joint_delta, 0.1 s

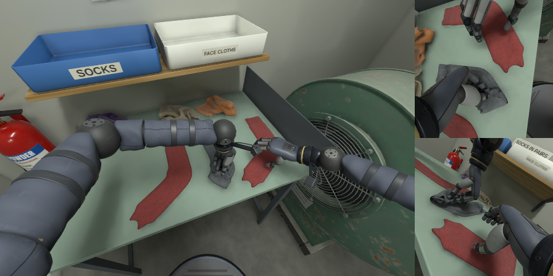R joints 39 68 -66 104 133 -20 -75, 503 -210 857, 26 39 -88, 50 73 47, 62, tips 15 8 124, 21 85 125, 4 85 125, -12 86 122, -28 88 109. L joints 75 8 -96 87 66 -75 55, 458 -64 832, -39 20 -90, -80 42 43, 0, tips 15 -39 125, 22 -51 126, 3 -49 124, -13 -47 121, -28 -49 109. Torso joints 691. Base. Head 0 49. Camera 129 -1 1400, 66 0 -75, 0 -100 0

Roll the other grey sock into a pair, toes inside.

R500500500500500500500499t500499500r500501500l500500500 L499502498505481510509500t504467483i498517491m501505496r500497500l499497501 B500500500 E501499
